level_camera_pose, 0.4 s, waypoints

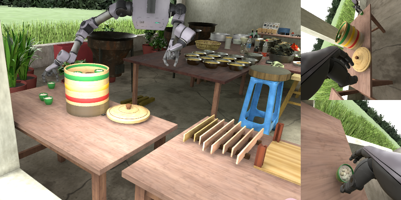R -751 643 2067, 0 100 0, -98 0 -21, 81, tips 15 -1 125, 25 95 126, 5 95 126, -11 40 66, -27 37 60. L 155 390 1726, 1 94 -35, 100 1 4, 32, tips 15 -23 124, 23 -70 125, 5 -70 126, -11 -40 66, -27 -37 59. Base. Camera 711, 2 35 94, 100 -5 0
R312661767500600500402500479081t500500500i500500500m500500500r500500500l500500500 L539598682501594465600501504032t500500500i500500500m500500500r500500500l500500500 B500500500

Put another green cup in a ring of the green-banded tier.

R312663767500600501402500479080m500499500l500500499 L539598681501594465600501504032l500500499
